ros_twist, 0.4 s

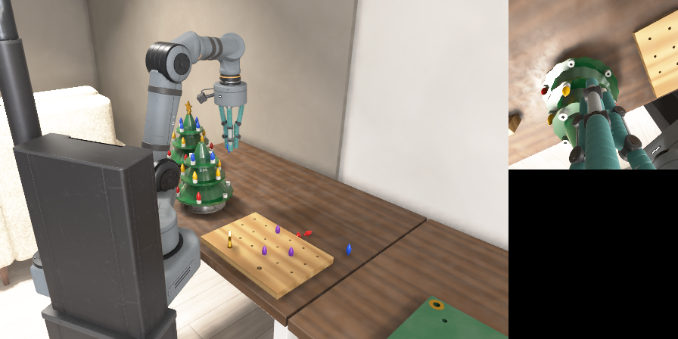R 503 -13 210, 0 0 -100, -21 -98 0, 17. Base. Camera -592 -502 664, 85 32 -41, 36 -93 1

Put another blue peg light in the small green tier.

twist: {linear: {x: 0.025, y: 0.155, z: -0.003}, angular: {x: 0.01, y: -0.01, z: 0.52}}
gripper: {position: 0.014}
cmd_vel: {linear: {x: 0.000, y: 0.000}, angular: {z: 0.000}}
